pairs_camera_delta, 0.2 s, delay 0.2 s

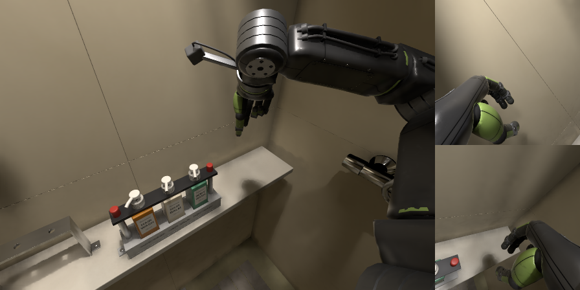R 56 -47 464, -8 78 63, 26 -59 76, 30, tips 15 24 124, 23 69 126, 7 70 125, -10 40 66, -21 39 60. L -295 -233 115, -7 62 78, 25 77 -58, 30, tips 15 -24 124, 24 -69 125, 6 -69 125, -10 -41 66, -21 -39 60. Base. Head -27 37. Camera 545, 0 -80 -61

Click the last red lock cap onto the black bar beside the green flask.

R: position x=+1 y=-2 z=-1 rotation rx=-0.1 ry=+0.3 rz=-0.2 grip=-1 thumb thumb_x=+0 thumb_y=+0 thumb_z=+0 index index_x=+1 index_y=+0 index_z=+0 middle middle_x=+0 middle_y=+0 middle_z=+0 ring ring_x=+0 ring_y=+0 ring_z=+0 little little_x=-1 little_y=+0 little_z=-1 | L: position x=-2 y=+0 z=+1 rotation rx=+0.0 ry=+0.0 rz=-0.1 grip=+1 thumb thumb_x=+0 thumb_y=+0 thumb_z=+0 index index_x=+0 index_y=+0 index_z=+0 ring ring_x=+0 ring_y=+0 ring_z=+0 little little_x=+0 little_y=+0 little_z=-1 | base forward=+0 left=+0 turn_left=+0.0 | head pan=+0.1 tilt=+0.0
